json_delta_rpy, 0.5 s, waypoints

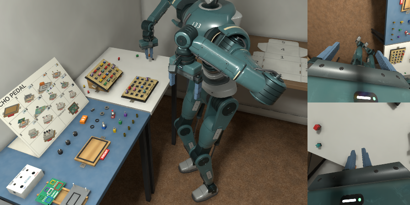R 214 -403 920, 0 -1 -100, 99 11 0, 19. L 292 338 1208, 0 0 -100, 43 -90 0, 110. Base. Camera 618 1064 1817, -21 -73 -65, -95 31 -4

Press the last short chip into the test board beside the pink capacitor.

{"right": {"position": {"x": -30.5, "y": -61.6, "z": -26.0}, "rotation": {"roll": -0.3, "pitch": -0.1, "yaw": 15.4}}, "left": {"position": {"x": 0.5, "y": -0.5, "z": 0.6}, "rotation": {"roll": 0.1, "pitch": 0.2, "yaw": -0.1}}, "base": {"forward": 0.0, "left": -0.1, "turn_left": 0.0}}
